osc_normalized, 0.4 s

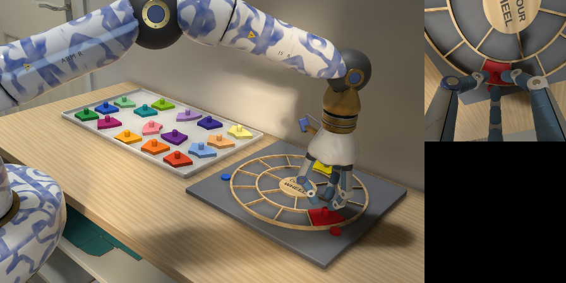R 559 -370 60, 0 2 -100, 64 -77 -1, 21, tips 0 -19 146, 16 10 146, -16 10 146. Base. Camera -145 -703 543, 67 59 -44, 67 -74 3

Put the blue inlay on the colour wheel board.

[0.024, 0.455, 0.116, -0.002, -0.005, 0.000, 0.69, 0.000, 0.000, 0.000, 0.000, 0.000, 0.000, 0.000, 0.000, 0.000, 0.000, 0.000, 0.000]
